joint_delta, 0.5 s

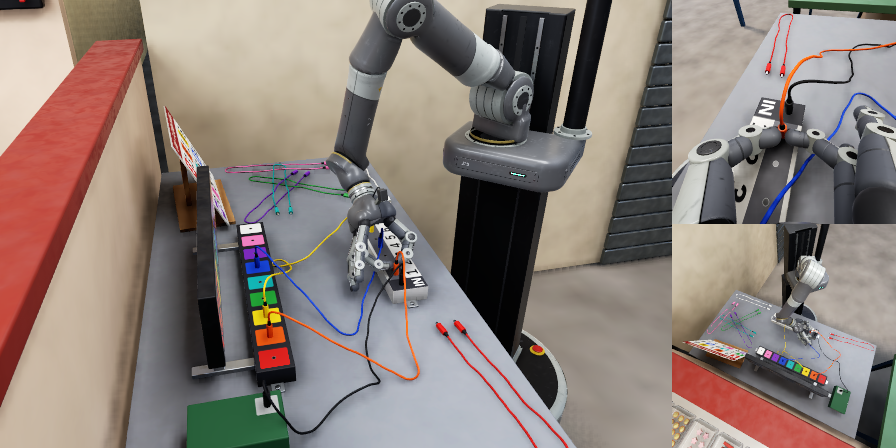R joints 22 49 -26 130 56 86 -110, 424 -84 855, 40 68 -61, 83 -55 -7, 4, tips 0 -16 160, 30 99 175, 0 11 161, -30 94 176. Torso joints 779. Base. Camera 1370 366 1535, -74 -47 -48, -53 85 -1

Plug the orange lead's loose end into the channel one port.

R500500500501501498501496t500501499i500500500m500498499r500500500 B500500500
